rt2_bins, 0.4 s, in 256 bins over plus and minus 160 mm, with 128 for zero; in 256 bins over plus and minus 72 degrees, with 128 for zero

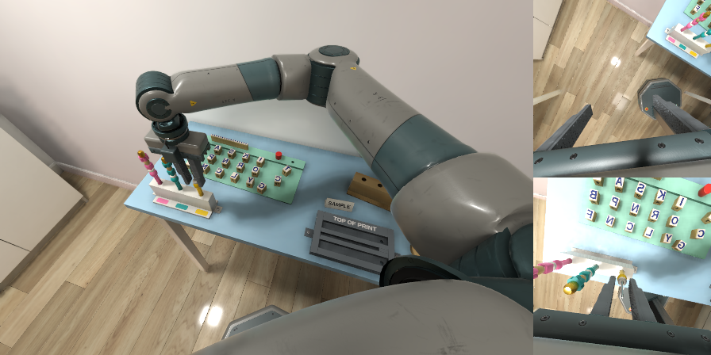R 537 36 150, 0 -1 -100, -54 -84 0, 28. L 424 458 389, 0 0 -100, 0 -100 0, 128. Base. Camera 125 -23 647, 56 -21 -80, -35 -94 0

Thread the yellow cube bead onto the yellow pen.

0 128 128 141 128 128 128 199 128 128 128 128 128 128 0 128 128 128
